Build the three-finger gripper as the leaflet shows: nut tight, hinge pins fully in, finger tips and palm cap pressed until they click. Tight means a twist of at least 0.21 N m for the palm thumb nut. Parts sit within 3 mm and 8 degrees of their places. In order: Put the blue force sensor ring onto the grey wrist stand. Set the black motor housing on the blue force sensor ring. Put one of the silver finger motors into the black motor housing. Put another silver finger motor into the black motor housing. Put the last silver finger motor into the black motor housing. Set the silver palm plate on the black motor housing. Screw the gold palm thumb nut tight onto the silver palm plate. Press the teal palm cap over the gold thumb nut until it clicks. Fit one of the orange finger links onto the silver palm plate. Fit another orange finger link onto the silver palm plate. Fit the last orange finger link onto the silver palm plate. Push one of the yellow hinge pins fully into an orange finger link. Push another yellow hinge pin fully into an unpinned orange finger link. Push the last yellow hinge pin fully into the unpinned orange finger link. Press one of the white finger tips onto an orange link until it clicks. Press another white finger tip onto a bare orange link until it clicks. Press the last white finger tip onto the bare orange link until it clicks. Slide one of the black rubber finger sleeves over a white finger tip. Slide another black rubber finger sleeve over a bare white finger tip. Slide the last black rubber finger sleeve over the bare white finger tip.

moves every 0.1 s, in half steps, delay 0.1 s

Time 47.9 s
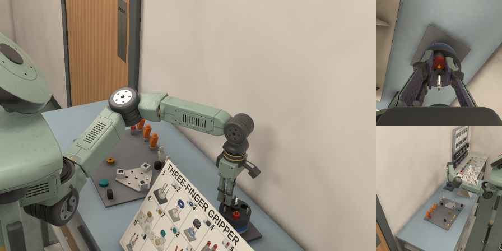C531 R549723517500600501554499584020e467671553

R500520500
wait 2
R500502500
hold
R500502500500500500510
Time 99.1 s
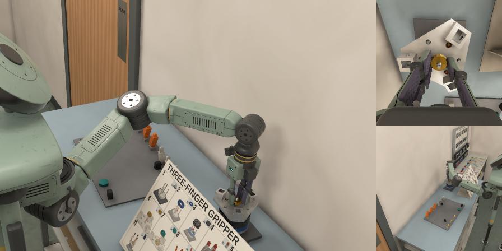C531 R556719512500600500405500470028e474671548

R501498502500614500500
R501498502500614500500
R501498502500616500500
R501498502500616500500
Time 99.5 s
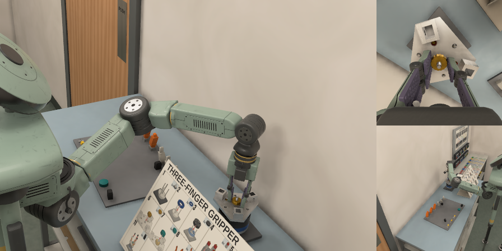C531 R556719512500600500413500549028e476677550

R501498502500616500500
R501498502500618500500
R501498502500616500500e500502500
R501498502500614500500
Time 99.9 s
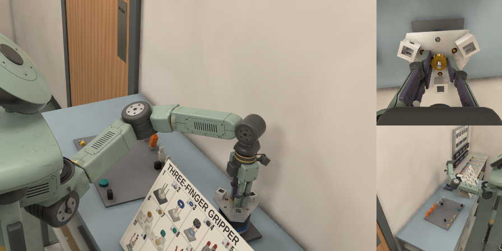C531 R556719512500600500478500598028e477680550

R499498502500614500500
R499498502500616500500e501508502
R499498502500614500500e494488500
R499498502500614500500
